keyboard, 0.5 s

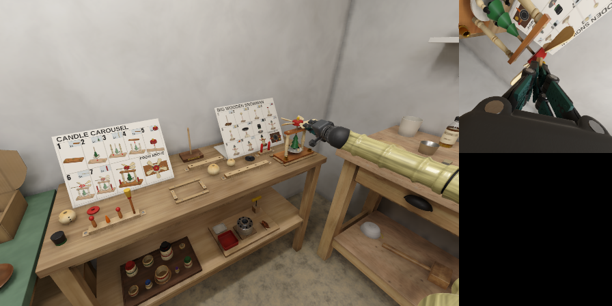R 388 372 945, -16 15 98, -52 -85 4, 3. Base. Head -31 28. Camera 1414, -1 48 87, 100 2 0

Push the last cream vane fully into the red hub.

> d1 s3 x3
